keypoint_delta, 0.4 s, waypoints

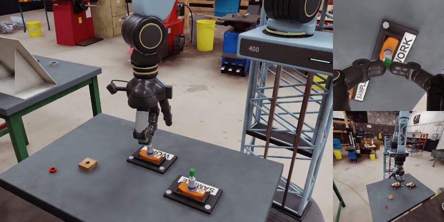R -53 422 670, 1 100 -1, 23 1 97, 5, tips 0 -16 158, 30 107 171, 0 12 160, -30 101 174. Camera 1353, -1 46 89, 100 2 0

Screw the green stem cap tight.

R502501500493500507504500492t500507496i500501500m500490494r500500500
